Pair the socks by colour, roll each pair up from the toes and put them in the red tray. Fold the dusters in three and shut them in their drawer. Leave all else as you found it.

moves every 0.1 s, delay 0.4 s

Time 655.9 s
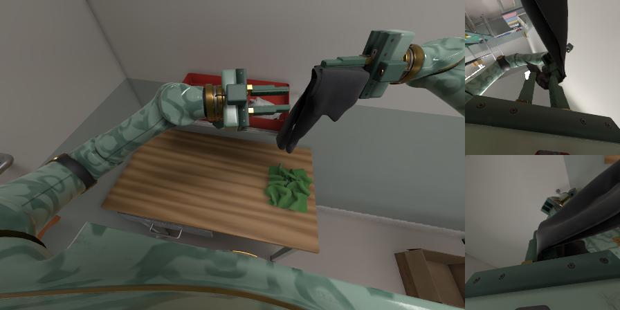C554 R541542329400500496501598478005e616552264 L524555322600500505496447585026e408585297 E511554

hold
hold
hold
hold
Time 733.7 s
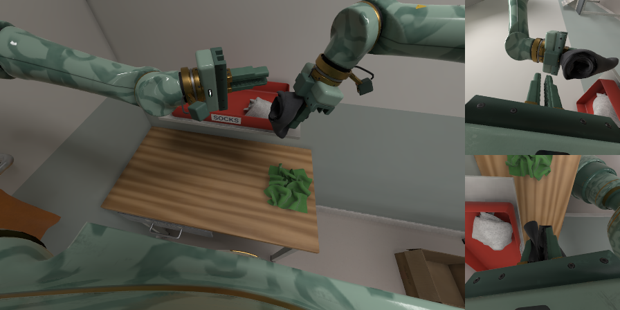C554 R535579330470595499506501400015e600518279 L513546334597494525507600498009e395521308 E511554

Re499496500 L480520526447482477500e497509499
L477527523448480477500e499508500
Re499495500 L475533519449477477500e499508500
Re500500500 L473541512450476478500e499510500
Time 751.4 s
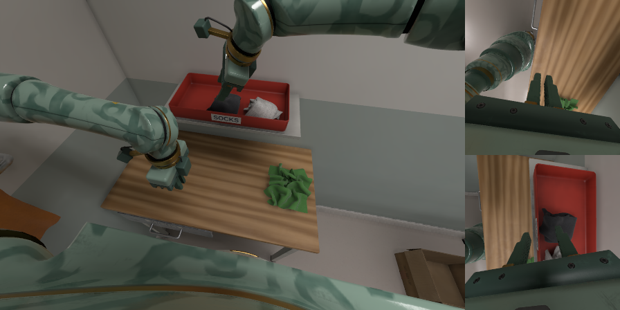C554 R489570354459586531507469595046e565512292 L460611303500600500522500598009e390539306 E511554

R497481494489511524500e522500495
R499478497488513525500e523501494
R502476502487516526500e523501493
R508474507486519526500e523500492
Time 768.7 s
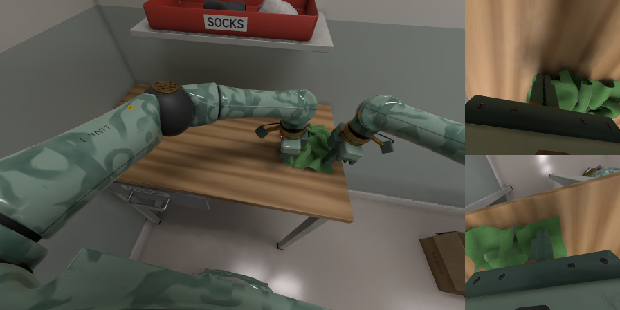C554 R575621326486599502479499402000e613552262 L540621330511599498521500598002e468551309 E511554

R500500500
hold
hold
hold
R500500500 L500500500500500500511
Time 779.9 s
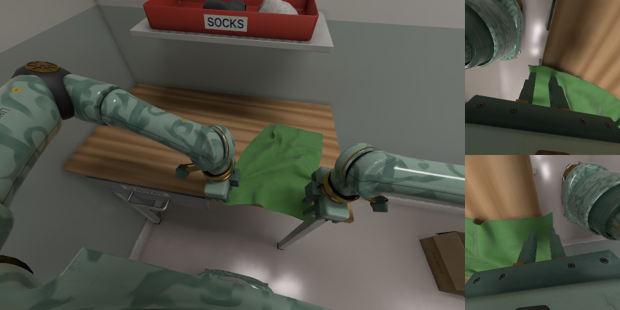C554 R547616287490599507481505402030e618551256 L493617299512599503520495598030e419544316 E511554

hold
hold
B496498500
B486494500
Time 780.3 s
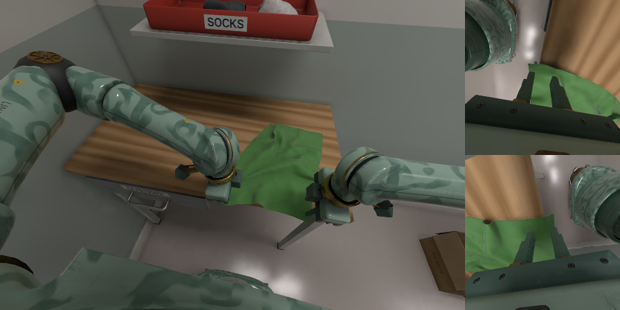C554 R548615287495599511479510403030e617550257 L493616299508599508520491597030e422542316 E511554

R500499498 B474488501
B467485501
B469486500
B480491500
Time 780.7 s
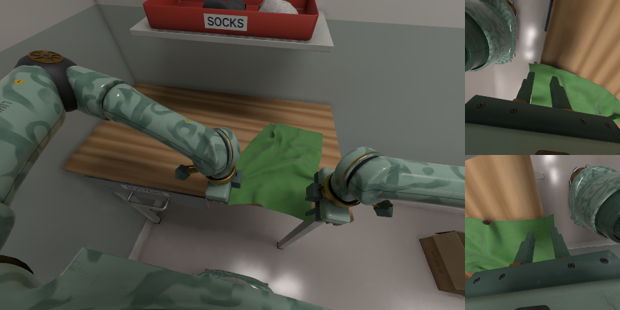C554 R548615287495599511479510403030e618550256 L493616299508599507520491597030e422542315 E511554

hold
hold
hold
hold
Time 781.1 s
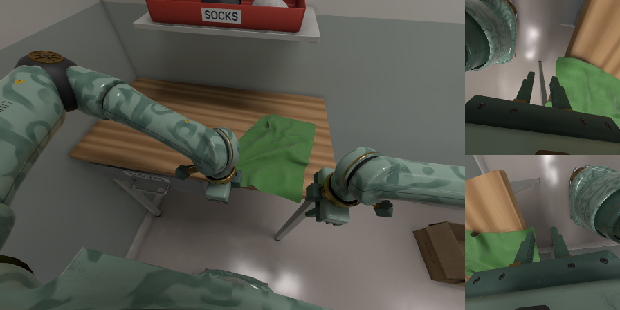C554 R548615288495599512479510403030e617550258 L492616300508599508520490597030e422542317 E511554

R500501500503500499503 L500500500503500500503
R499503504505500498509 L499503504506500499510
R498505506508500498500 L498505506509500499500
R498506507512501497507 L497506508512499499507
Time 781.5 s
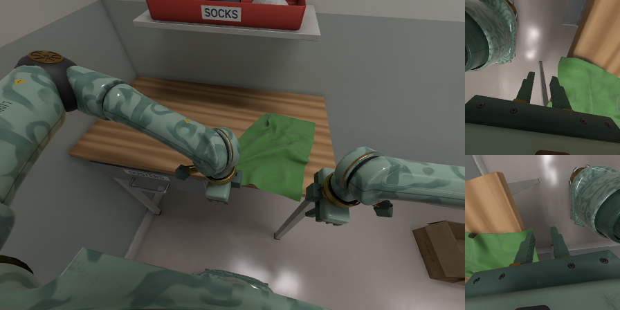C554 R548615287495599511479510403030e617550257 L492616299508599508520490597030e422542316 E511554

R498507507514501496500 L497507508513499499500
R497507509514501496507 L497507509514500499507
R497507509513500496500 L496507509515500499500
R497506509514500496507 L497506509515500499507
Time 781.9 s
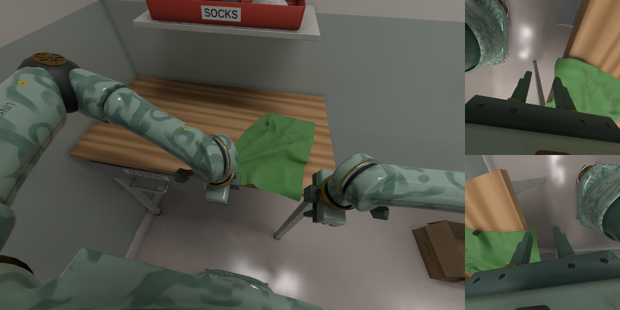C554 R548617290499597523479522405046e616553257 L492618302510597520520478596047e423543316 E511554

R498506508514501496500 L497506508514499498500
R498506508514501496506 L497506508514499498506
R497506508514501496500 L497505509514500499500
R498505508513501496504 L497505508513500499503
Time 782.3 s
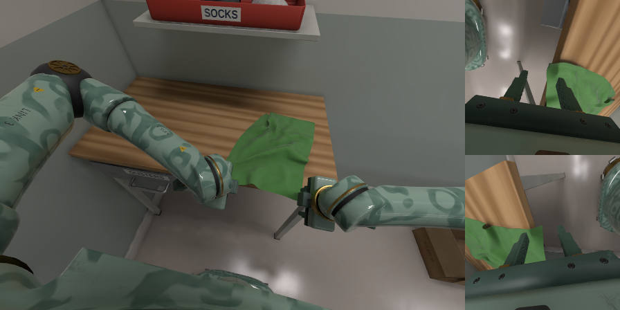C554 R547620294505591541481541411060e613559259 L491621306511591540519458589061e425547316 E511554

R498504506510500497500 L498504506511500499500
R498502504507500498500 L499503504508500499500
R499501501504500499500
hold
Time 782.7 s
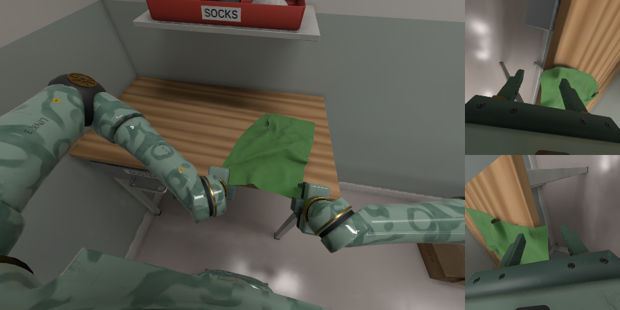C554 R546623297512581558483559421070e610566259 L489623310513581557517441579070e427552315 E511554

hold
R500499500
R500499501500500500506 L500499500500500500506
R500500502 L500499502
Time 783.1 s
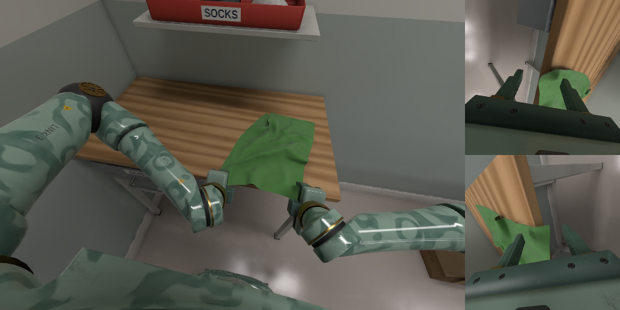C554 R546624298513576563484564425070e609568259 L489624311514577563516436575070e427554315 E511554

R501502504 L500499504
R501502505 L500499505501499500500
R501501505 L501499505
R501501505 L501500504
R501502505 L501501505
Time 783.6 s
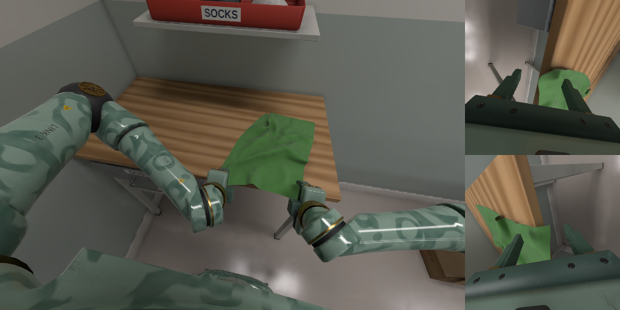C554 R546624299513576563484564425076e609568259 L489624311514577563517436575076e427554315 E511554

R501502505 L501501505
R500502505 L501502505
R501501505 L501501505
R501500505e499495504 L500501505
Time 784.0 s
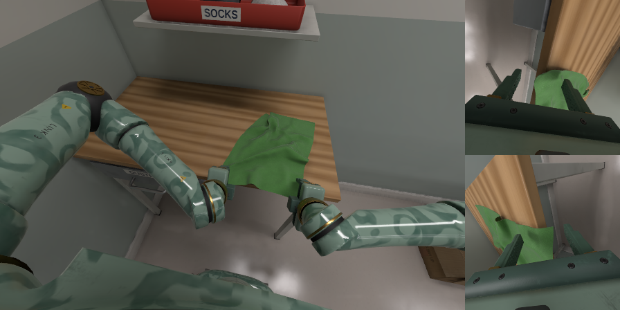C554 R547625301513576563484564425076e609567259 L490624313513576563516435575076e427553315 E511554

R501500505 L501500505
R501500506 L501500506
R501499505500500500497 L501498505500500500497
R501497504 L501497504
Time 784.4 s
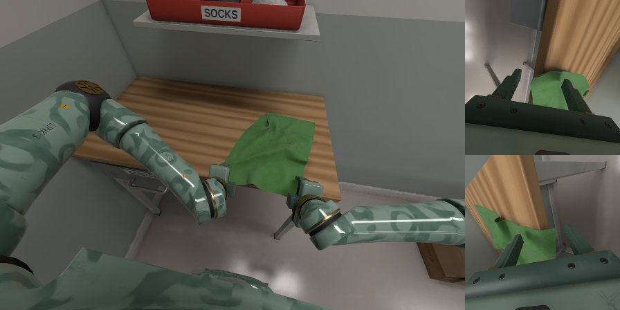C554 R547626304513577563484564425076e608566260 L490625316513576563516435575076e427553315 E511554

R501495503 L501495503500500500497
R501494501500500500497 L500495501
R500494499 L500495499500500500497
R499494498500500500497 L499495498
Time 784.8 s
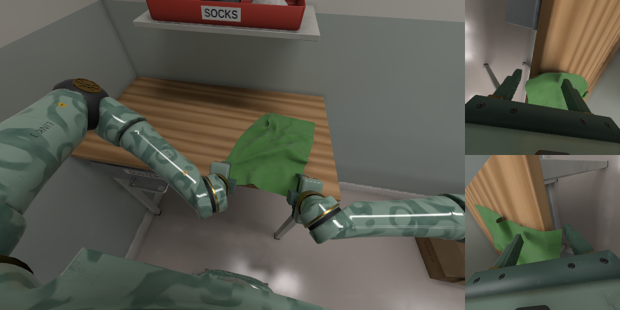C554 R548626306513577563484564425073e608565261 L491624318513576563516435575073e426552315 E511554

R499494498 L499495498
R499494498500500500497 L500496498500500500497e502495501
R500495497 L500497497
R500495496500500500497 L500497496500500500497
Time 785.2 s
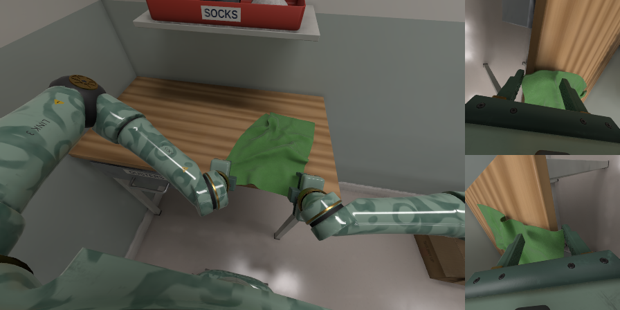C554 R548624306513577563484564425067e609564261 L491623319513576563516435575067e426551316 E511554

R499496495 L499498495
R498497495500500500497 L499498494500500500497
R499498495 L499498495
R499499497500500500497 L499498497500500500497
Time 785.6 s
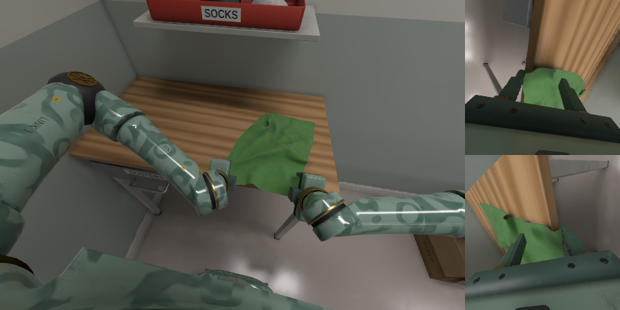C554 R548622306513577563484564425061e609563261 L491621318513576563516435575061e426550316 E511554

hold
R500500500500500500497 L500500500500500500497
hold
R500499500500500500497 L500500500500500500497
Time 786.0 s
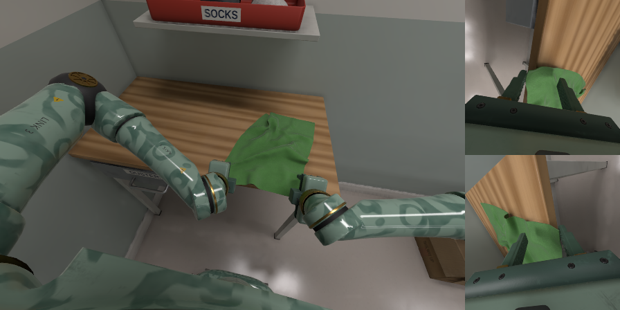C554 R547620304513577563484564425055e609564261 L490621316513576563516435575055e427550316 E511554

hold
R500500500500500500497 L500499500500500500497
R500500499
R500500499500500500497 L500499499500500500497
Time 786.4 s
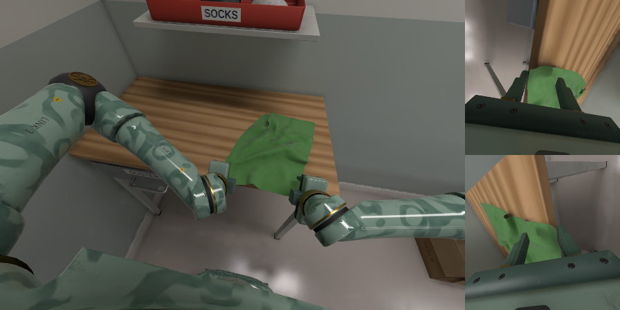C554 R547621304513577563484564425049e609564261 L490621316513576563516436575049e427550316 E511554

hold
R500499500500500500497 L500500500500500500497
L500500500
R500499499500501500496 L500500500500500500496
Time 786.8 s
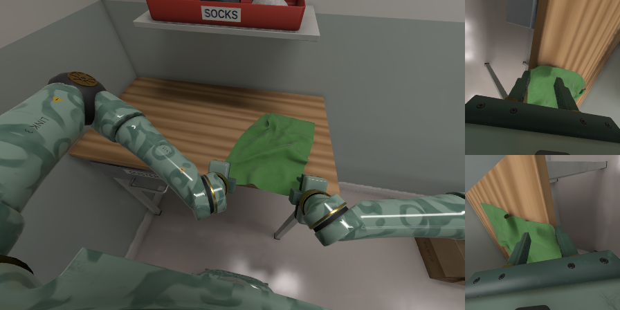C554 R547621304513577563484564425043e609564261 L490620316513577563516436575043e427550316 E511554

L500499499
R499501497500500499496 L500500498500500500496
R499502496 L500502496
R499503495500500500496 L499504495500500500496
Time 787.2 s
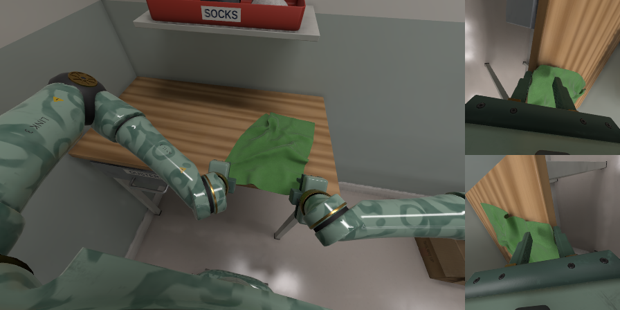C554 R547620304513577563484564425036e609564261 L490621316513577563516436575036e427550316 E511554

R499504494 L498504494
R499504494500500500496 L498504494500500500496
R499503495 L499503495
R499502497500500500496 L500503497500500500496
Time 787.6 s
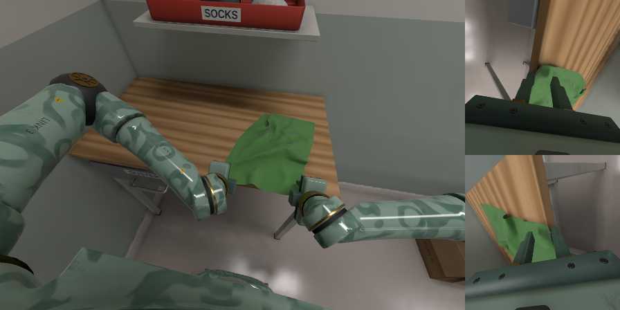C554 R547621303514577563484564425028e609565261 L490621315513577563516436575028e427551316 E511554

R499502498 L500502498
R500501498500500500496 L499501498500500500496
R500500498
R500500499500500500496 L500500499500500500496
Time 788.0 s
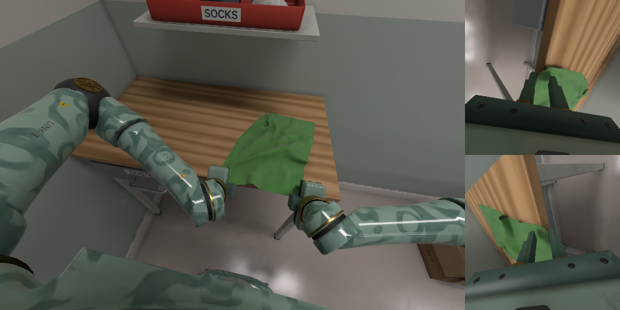C554 R547623300514577563484564425020e609567260 L490623313513577563516436575020e427553315 E511554

hold
R500500500500500500497 L500500500500500500497
hold
R500500499500500500497 L500499499500500500497
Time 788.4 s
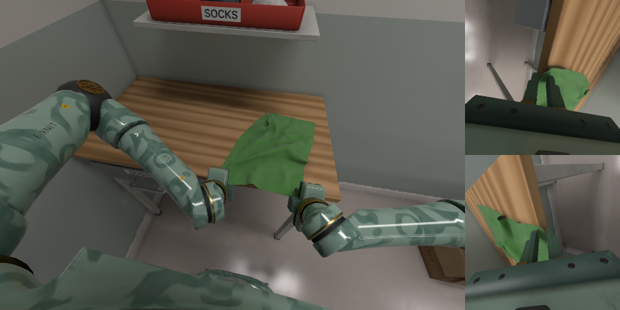C554 R546623300514577563484564425012e609567260 L490623312513577563516436575012e427553315 E511554

hold
R500500499500500500497 L499502498
hold
L499502499499500501497
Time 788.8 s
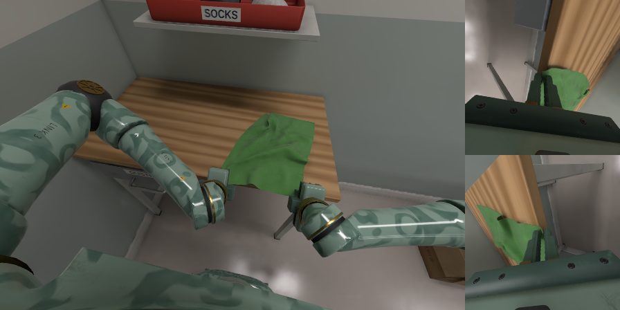C554 R546623300514577563484564425003e609567260 L490623313514576563516435574004e427553315 E511554

R500499500500500500505
L499504498
hold
R499498500 L499502498
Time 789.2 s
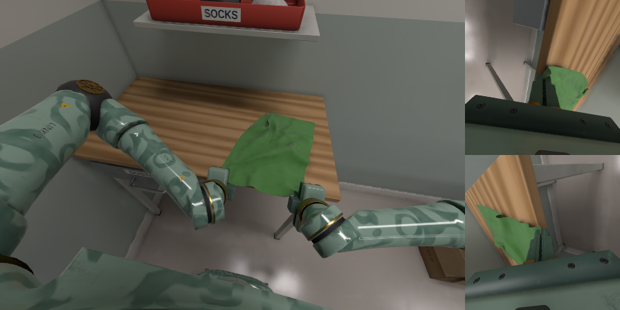C554 R546623300514577563484564425002e609567260 L490622313514576564516435574002e427553315 E511554

R499492500 L498496497497501501505
R500485500499500500500e502491505 L498489497496501501500
R500477501497500500500 L499480499496500501500
R500473501495500501500 L499474500495500502500
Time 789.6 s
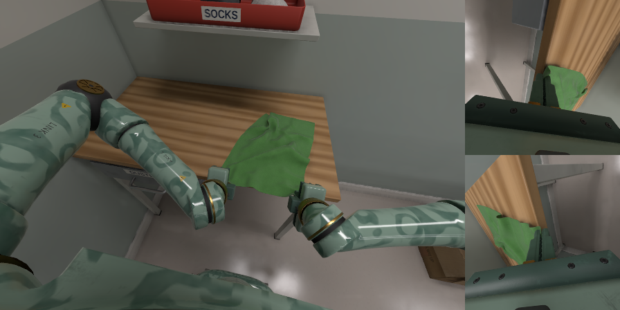C554 R546623300514577563484564425002e609567260 L490622313514576564516435574002e428553315 E511554

R501472502494500501500 L499472501494500502500e494470503
R502472502494500501500 L499472502493500501500
R502472503494500501500 L500473504493500501500
R502474503494500501500 L500474505494500502500
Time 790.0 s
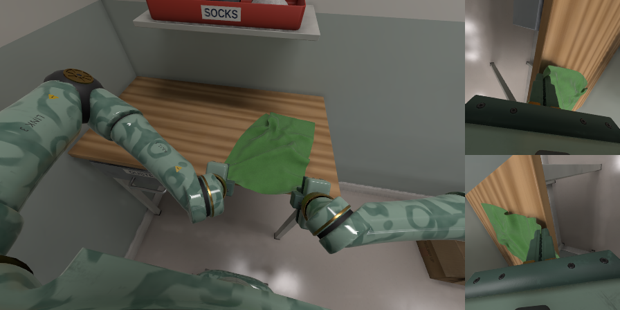C554 R546614300513579559483561422002e610561262 L489615312513580559518440578002e425546316 E511554

R501479504494500501500 L500478505495500501500
R501485503496500500500 L501485503497500501500
R501492501498500500500 L500492502
R500497500
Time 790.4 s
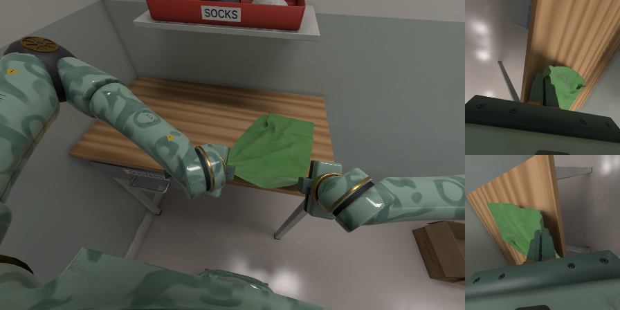C554 R547603301511584553482554418002e612552264 L489604313511585551519448583002e422535317 E511554

hold
hold
hold
hold
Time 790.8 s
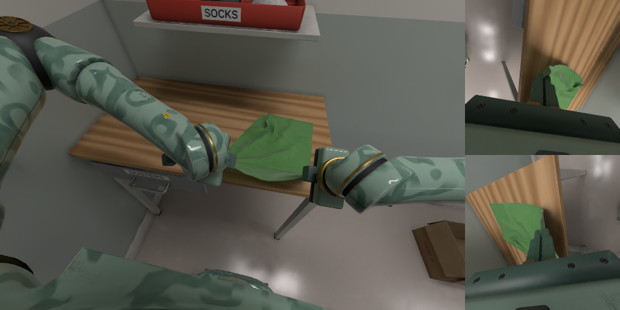C554 R547599302510586549482550415002e612548264 L489599314510587548519451585002e421531316 E511554

R500496500 L500496500499500500500
R499491501499500500500 L499492501
R499486502 L497487503499499500500
R498483503498501500500 L497483503498499500500
R497479504497501500500 L497478504
R497475504497500500500 L496474504498500500500
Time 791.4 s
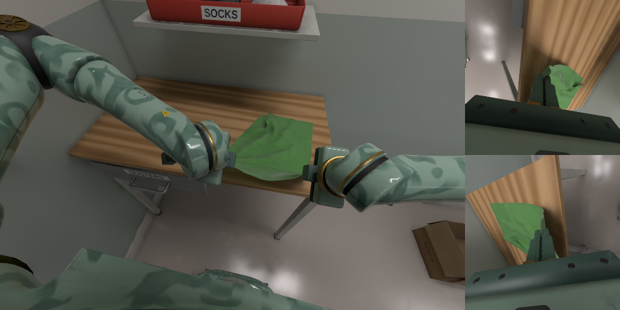C554 R547597302510587549482550415002e612547265 L489598315510587548519451585002e420530316 E511554

R497472504497500500500 L495472504497500501500
R496471503497500501500 L494470504497500501500
R495470503497500501500 L494469503498500501500
R495469502497500500500 L494469502498500500500
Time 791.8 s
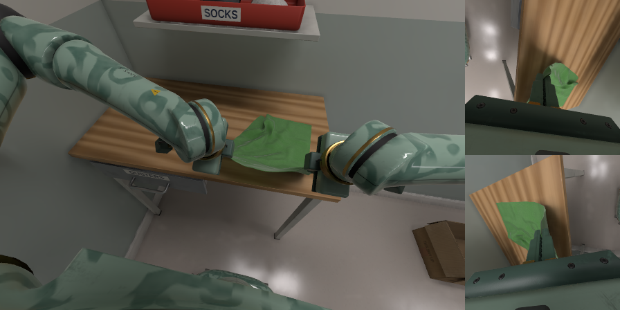C554 R546588304510588546481547414002e611539267 L488589316510588546519453586002e416523314 E511554

R496469502497501500500 L495469502497500500500
R496470501 L494469502497500501500
R495469501498500500500 L494469501
R495469500 L494469501499499500500
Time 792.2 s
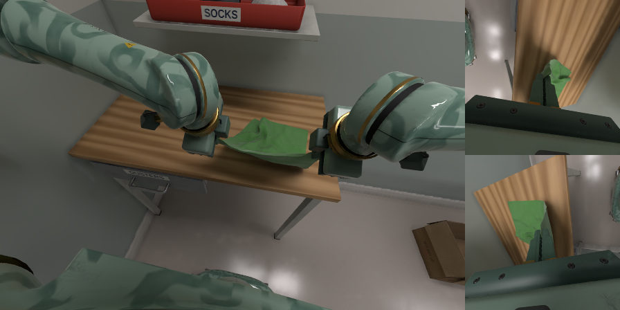C554 R544576305509590542481543412002e609529269 L485576318509590542519457588002e411515311 E511554

R494469499 L493469500
R494469499 L493469499
R494469498 L493469498
R494469497e494480497 L493468497
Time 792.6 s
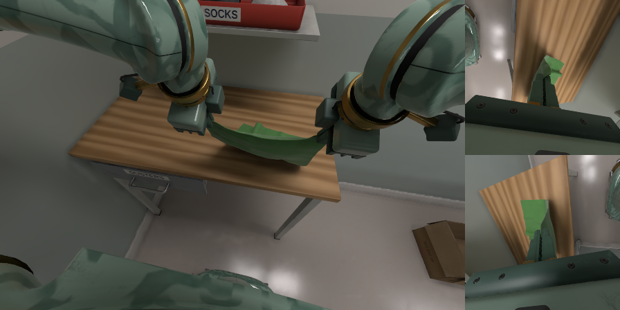C554 R542563306509591540481541411002e607518269 L483563318509591540519459589002e407507307 E511554

R494469495500501500500 L492469496
R494469495 L492469495
R494470494 L493470494
R493472493 L493471494500500501500
